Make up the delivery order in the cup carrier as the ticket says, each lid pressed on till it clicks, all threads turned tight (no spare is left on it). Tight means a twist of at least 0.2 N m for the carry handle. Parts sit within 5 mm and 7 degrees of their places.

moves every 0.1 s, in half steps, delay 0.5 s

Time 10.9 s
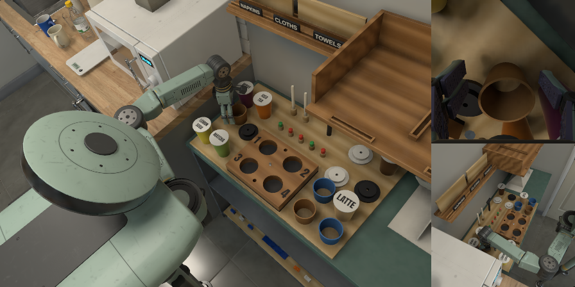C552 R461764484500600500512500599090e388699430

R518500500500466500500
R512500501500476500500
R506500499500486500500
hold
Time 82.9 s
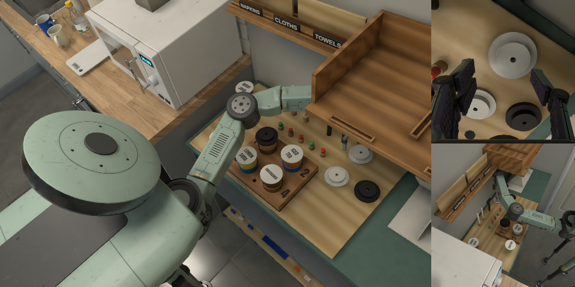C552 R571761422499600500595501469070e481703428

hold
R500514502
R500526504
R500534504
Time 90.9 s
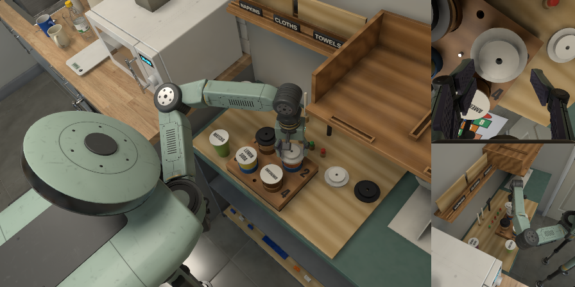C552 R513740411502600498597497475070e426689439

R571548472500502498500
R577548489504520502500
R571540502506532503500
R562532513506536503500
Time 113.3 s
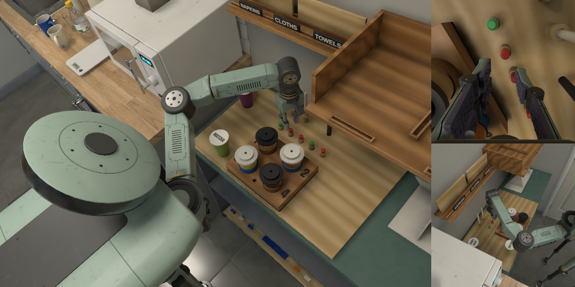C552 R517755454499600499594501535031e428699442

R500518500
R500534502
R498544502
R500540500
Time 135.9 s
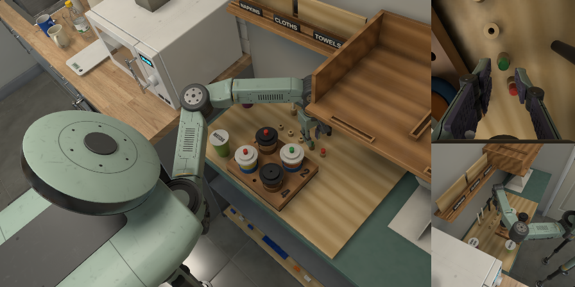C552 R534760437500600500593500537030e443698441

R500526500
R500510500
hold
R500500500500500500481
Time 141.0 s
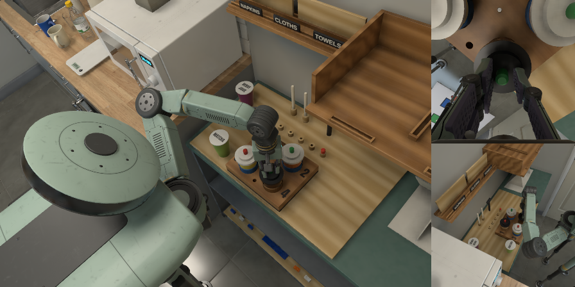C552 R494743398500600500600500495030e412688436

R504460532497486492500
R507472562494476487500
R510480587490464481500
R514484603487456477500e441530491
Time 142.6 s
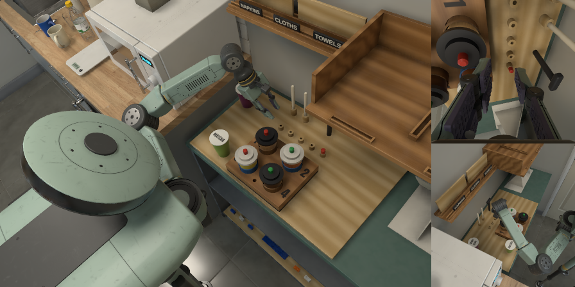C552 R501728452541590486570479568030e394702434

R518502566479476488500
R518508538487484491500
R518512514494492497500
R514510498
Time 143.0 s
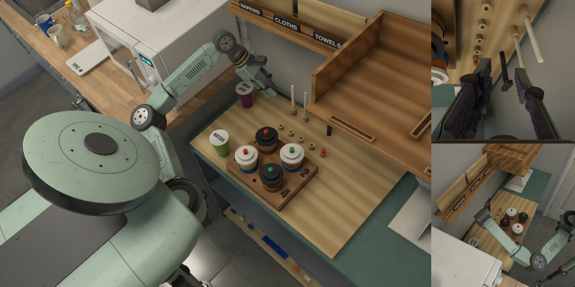C552 R504725474556580480546490588030e399707438

hold
hold
hold
hold
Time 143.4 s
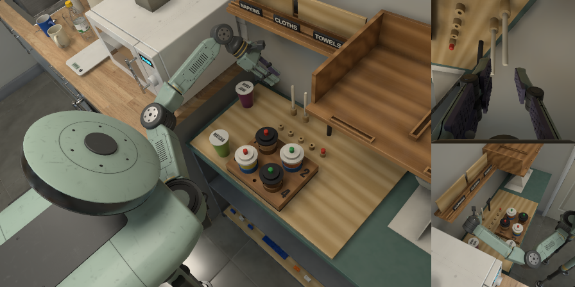C552 R508726486565573479531500595030e406711441

hold
R500498500
hold
hold
hold
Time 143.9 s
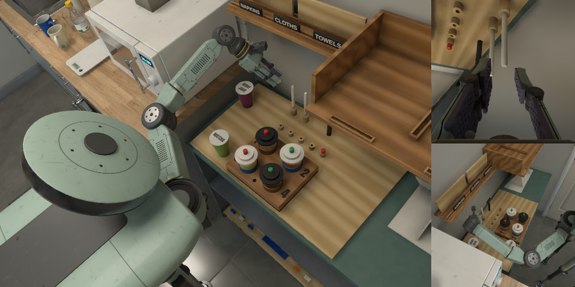C552 R509727486565573479531500595030e407712441

R512512497
R523526493
R535540490
R541546489
R543550487
R543548487
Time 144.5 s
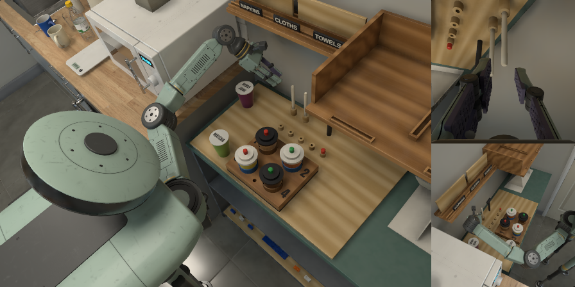C552 R509727486565573479531500595030e407712441

R537540490
R529534493
R518520496
hold
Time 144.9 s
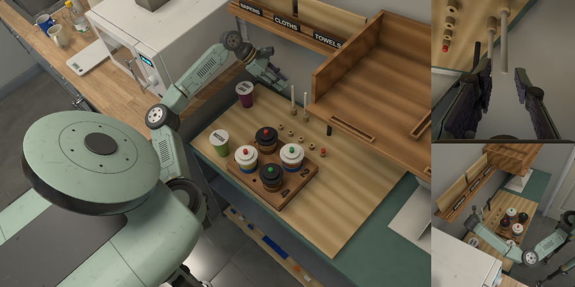C552 R515734484565573479531500595030e409715442

hold
R500500500500500500470
R500500500
hold
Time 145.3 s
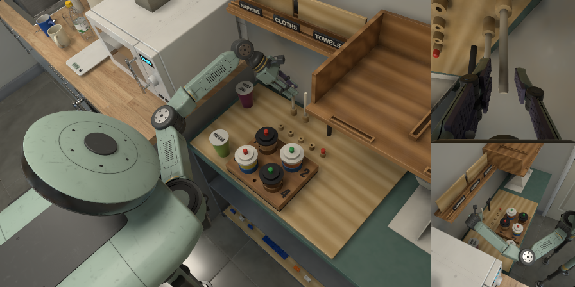C552 R523743482565573479531500595030e413719443

hold
hold
hold
hold
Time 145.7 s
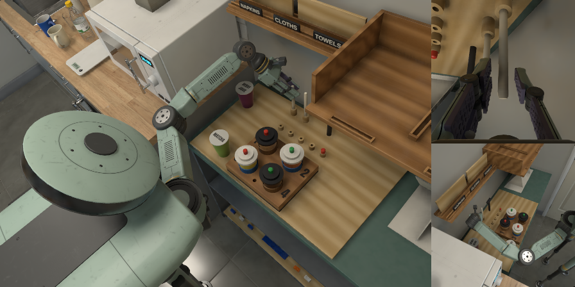C552 R524744482565573479531500595029e413720443

hold
hold
hold
R500484500
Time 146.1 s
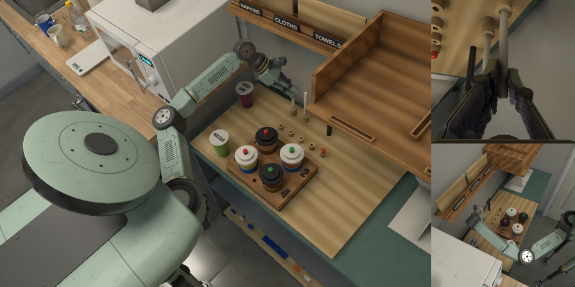C552 R524744482565573479531500595011e413720443

R500468500
R500454500
R500450496
R496452482502504500500
R490458463502508500500
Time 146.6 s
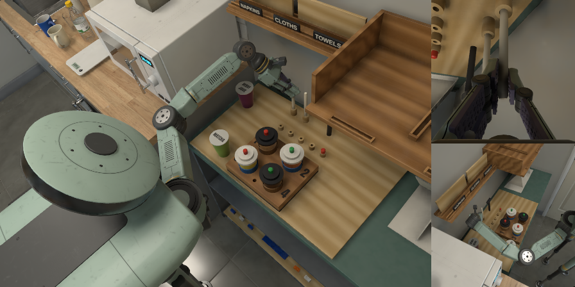C552 R524744482565573479531500595010e413720443

R483466436500514500500e471482491
R476476412498518502500
R473484400500520502500
R470486395500522500500
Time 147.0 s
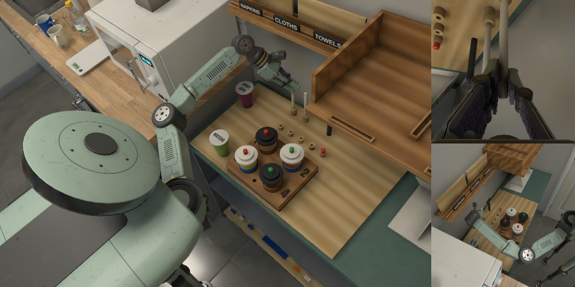C552 R524736481565573479531500595010e414715443

R470488397498522500500
R470492397498522500500
R472494396498522500500
R473498402498520500500
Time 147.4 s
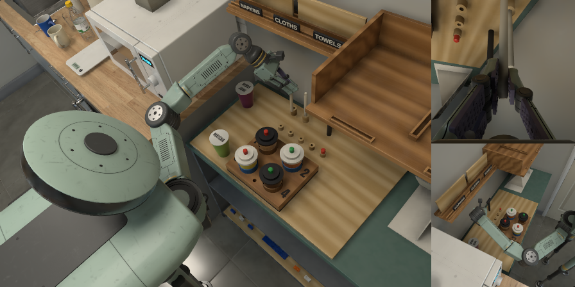C552 R521728469562574474539500592010e409712441

R480506426498516500500
R486516451496512498500
R493520477
R499520492
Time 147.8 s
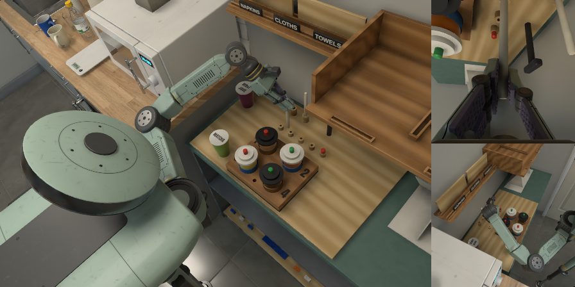C552 R514726448558574466552499586010e400713439

hold
R500506500
hold
R500500500
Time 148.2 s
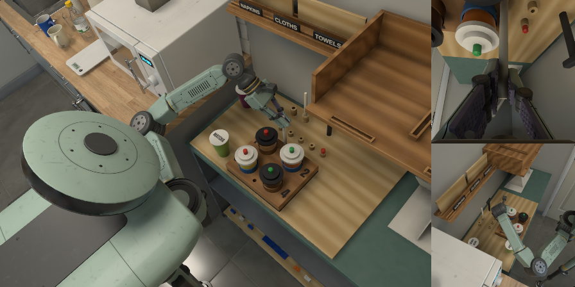C552 R510727432554573459561499579010e395716437

R500500500
R500510500
R498520500
R498526500e494504497
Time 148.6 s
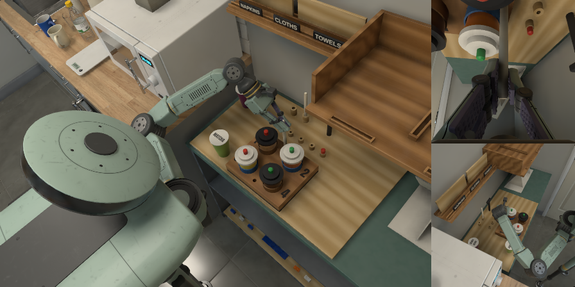C552 R510730431554573458562500579010e395718437

R498530502e494506497
R500532502e494514501
R500532500
R500528500
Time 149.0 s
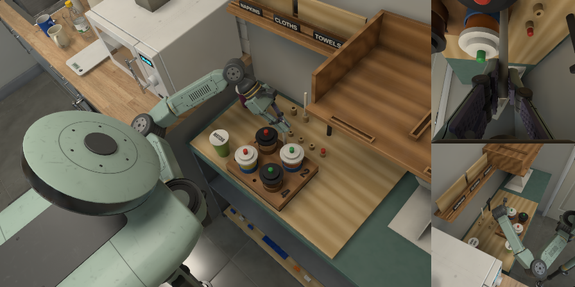C552 R509731431554573458562500579010e394718437

R500522500
R500514500
hold
hold
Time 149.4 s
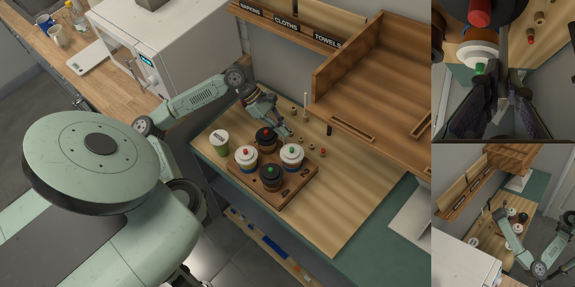C552 R509737431554573458562500579010e393720436

R500500500
R500500500500500500520
hold
hold
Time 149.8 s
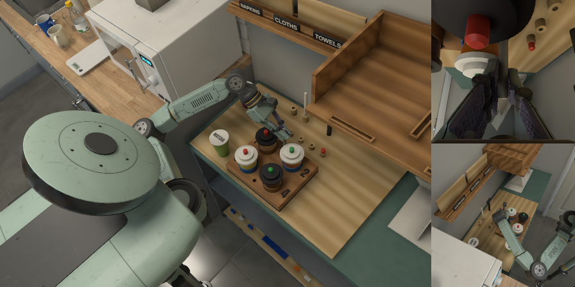C552 R509741431554573458562500579010e392723436

hold
hold
hold
R498498502
R491488507
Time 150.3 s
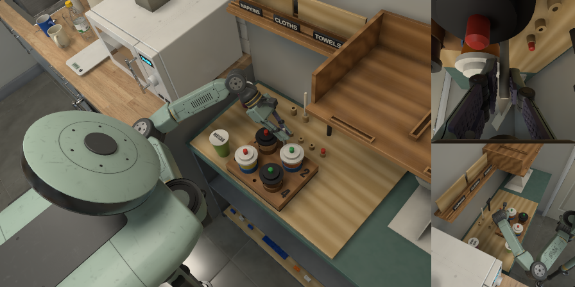C552 R509741431554573458562500579018e392723436

R483476514
R472462521
R465454526
R461448529
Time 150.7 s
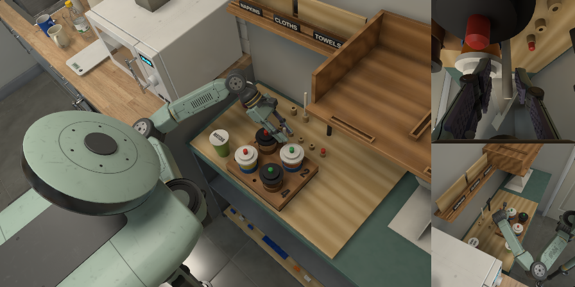C552 R509741431554573458562500579030e392723436

R467450530500500502500
R486464536502492504500
R505476544503484508500
R522486550503476510500
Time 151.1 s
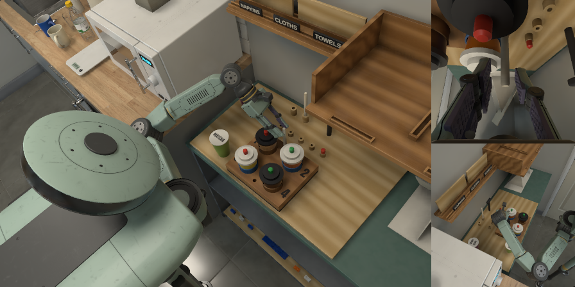C552 R505735434554573458562500579030e391721435

R533492557503470510500
R539496558503468510500
R539494558503468508500
R539496556505468506500
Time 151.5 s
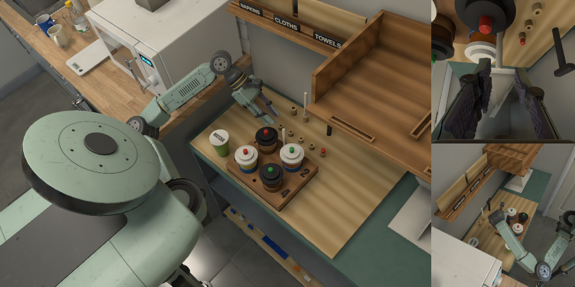C552 R500727441554574461559500581030e389717434

R541498556505466506500
R541498556505466506500
R540498554504468504500
R540504550504470502500
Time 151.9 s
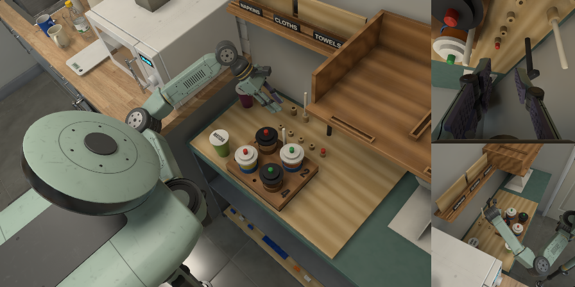C552 R507725453555579473541503591030e394709436

R537512538504476500500e525480503
R527516521502486500500
R517516506
hold
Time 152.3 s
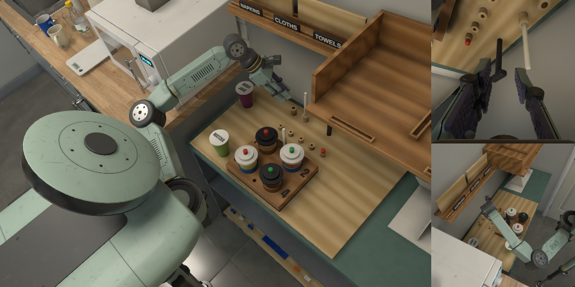C552 R515724464557582488519502598030e401702437

hold
hold
R508514499
R518528500
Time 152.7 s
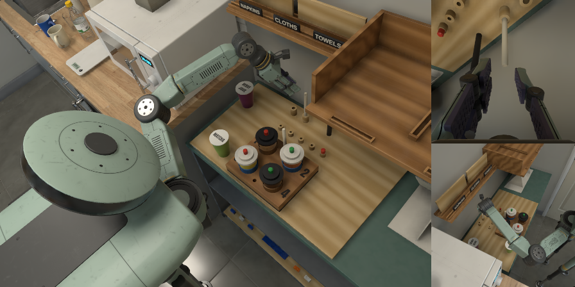C552 R522726471557582497506500600030e406698438

R528540501
R532544500
R534550500
R534548500
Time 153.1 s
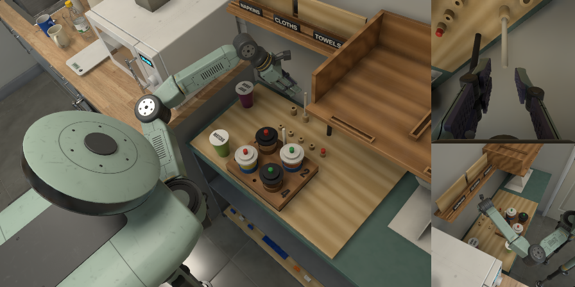C552 R522727471557582497505500600030e406698438

R528542501
R524532501
R512518501
hold
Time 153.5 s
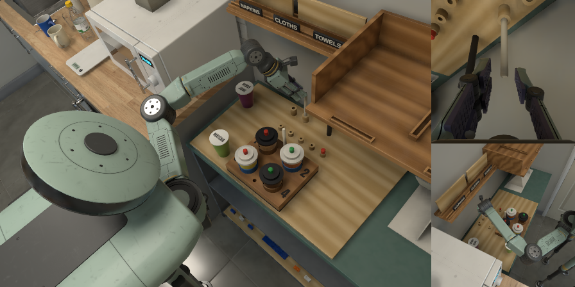C552 R528735471557582497506500600030e410701440

hold
R500500500500500500470
hold
hold
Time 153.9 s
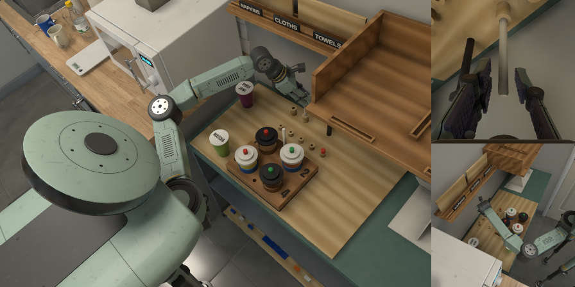C552 R534744471557582497506500600030e414705442

hold
hold
hold
hold
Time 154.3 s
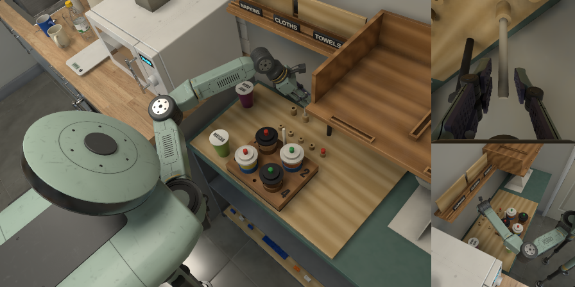C552 R534744471557582497505500600027e415705442

hold
hold
hold
R500484500
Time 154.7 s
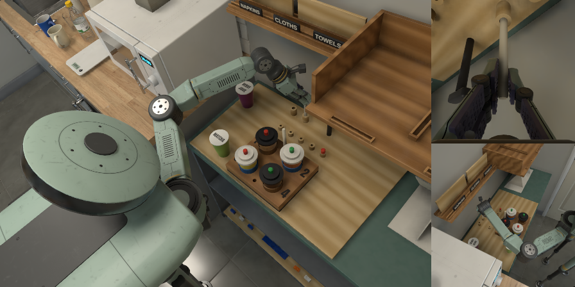C552 R534744471557582497505500600011e415705442

R500468500
R500454500
R498448498
R488442485502504500500
R474438469502508500500
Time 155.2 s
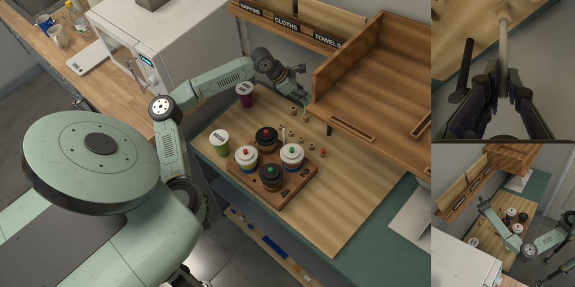C552 R534744471557582497505500600010e415705442

R456440447502512500500
R442442432502516502500
R433446423504520502500
R433452421502522500500
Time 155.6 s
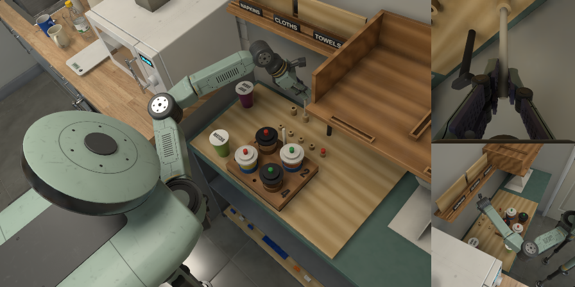C552 R534736471557582497506500600010e416701441

R432458417502520500500
R432462413500518500500
R433470409498518500500
R433480407494516499500e440508469
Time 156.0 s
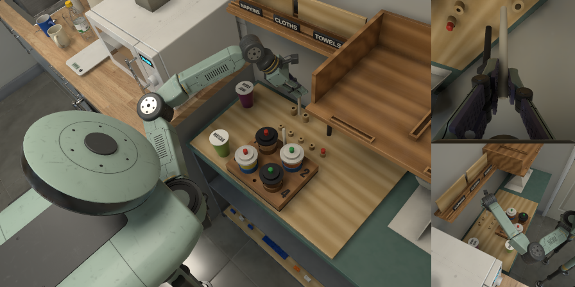C552 R525723461557582495513498599010e407696438

R433494407492514499500
R433508407492514499500
R433524409494514501500
R434538415494514503500
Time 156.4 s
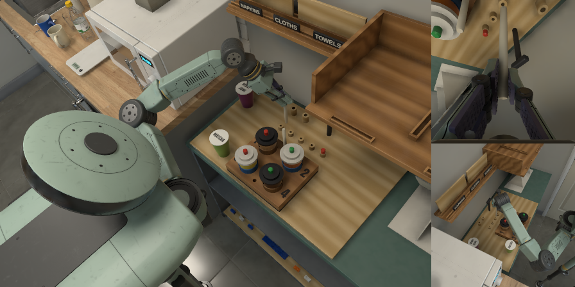C552 R511714444556582490526495596010e394694432

R433548419496514504500
R433554425498514504500
R447556442498512502500
R463554462498510502500e465542472
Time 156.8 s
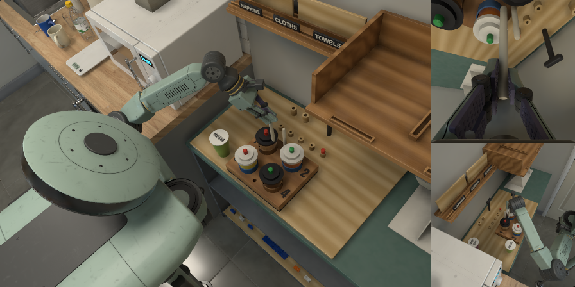C552 R497712425556581481535497594010e381698425

R482542480e480528484
R493528493e493512493
Re500504500
hold
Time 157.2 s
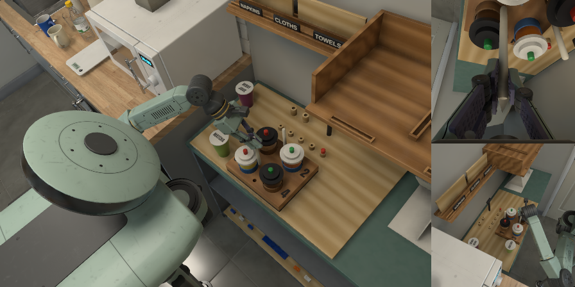C552 R484721409553582476543499590010e369708418

R500500500
hold
R500502500
R500512500
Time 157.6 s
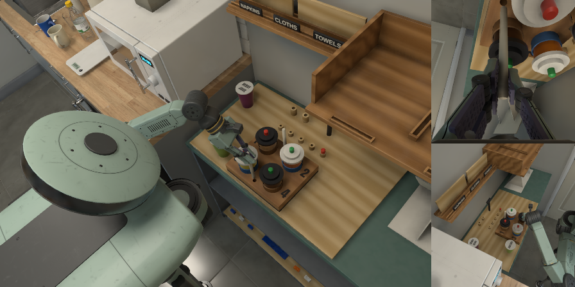C552 R479729404551582473547500588010e365714414

R500522498
R500528498
R500530500
R500532502
R500530500
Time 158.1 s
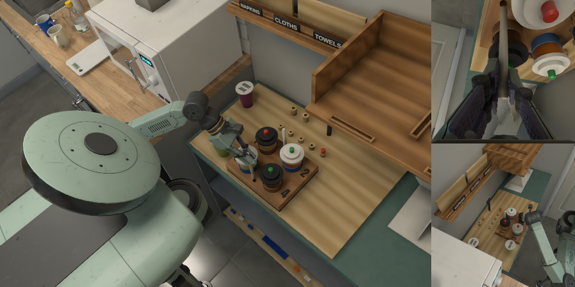C552 R479730404551582473547500588010e364715414

R500528500502500500500
R500522500
R500514500
hold
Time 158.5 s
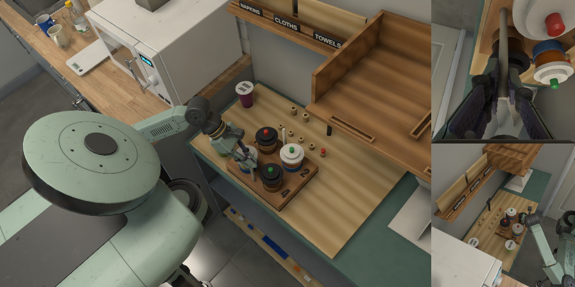C552 R479736403551582473547500588010e364718414

hold
R500502500500500500520
hold
hold
